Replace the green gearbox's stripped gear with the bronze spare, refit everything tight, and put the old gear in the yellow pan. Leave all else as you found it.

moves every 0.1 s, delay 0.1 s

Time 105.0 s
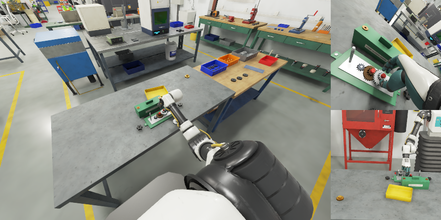C546 R496656400500600500443500582028t515526624i523568626m506568625r490540566l479540559e539619307 E464547

hold
hold
R500498498
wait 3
Rt500505500i500494500m500495500
hold
Rt500505500i500493500m500495500
Rt500505500i500493500m500495500
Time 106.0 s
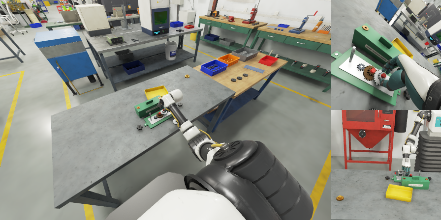C546 R496656400500600500443500582018t515530624i523562626m506564625r490540566l479540559e539619307 E464547

Rt500504500i500494500m500495500
Rt500504500i500493499m500495500
Rt500505500i500498499m500495500
Rt500500499m500495500
Rm500495500
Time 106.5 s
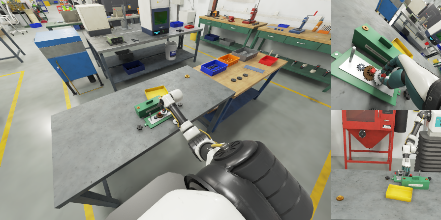C546 R496656400500600500443500582009t515533625i524558626m506557626r490540566l479540559e539619307 E464547

Rt500507498i499495499m500498499
R500498498t501515496i498491498m500495497r500500498l500500498
Rt502518495i498490497m500494496r500500497
Rt502517495l500500497
Rr500500497
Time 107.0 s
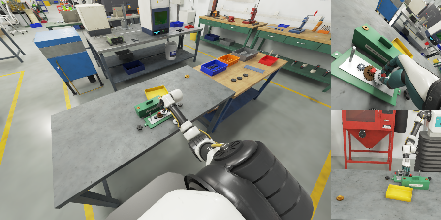C546 R496656400500600500443500582006t515535624i524557626m506556625r491540563l479540557e539619307 E464547

Rr500500497l501500498
Ri498490496m499493496l501501498
Rt502517494r500500497l501501498
Rl500500498
R500497499t502518494r499500497l500500498
R500496499l500500498
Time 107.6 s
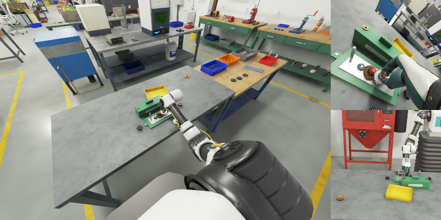C546 R496656400500600500443500582005t515536624i524556626m505556625r491540559l479540553e539619307 E464547

R500495499i497490496m500493496r499501498
R499494499t503519493i497489496m500492496l500501498
R499493499t503521492i497488495m500491496
R499492499r500502499l500501499
R500491499
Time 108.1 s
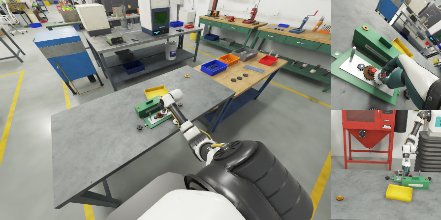C547 R496655400500600500443500582005t515536624i525556626m505556625r490541557l478541551e539619307 E464547

R500493499
R500496499
R499497499
hold
hold
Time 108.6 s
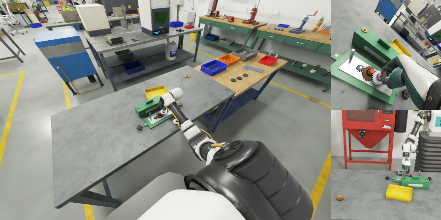C546 R496653400500600500443500582004t515536624i525556626m505556625r490542556l478542551e539618307 E464547

hold
R500493496t503517493i497490496m500493496r500501499
R500489491t503516495m500494497
R499493479t502514495i497491496
R498501466t502513496i497491497m501495498
R498510456t502512496
